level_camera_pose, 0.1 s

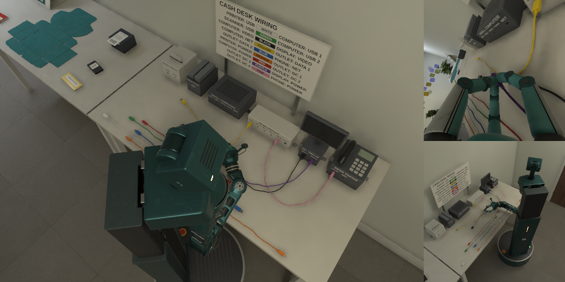R 18 1202 742, -22 37 90, 14 93 -34, 2, tips 0 -2 146, 11 7 151, -11 6 151. Base. Camera 1292, -2 85 53, 100 3 0
R504800436478537590514593466002t500500500i500500500m500500500 B500500500

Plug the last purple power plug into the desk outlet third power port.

R511800435492535593506594465004t500503499i474489483m526489483
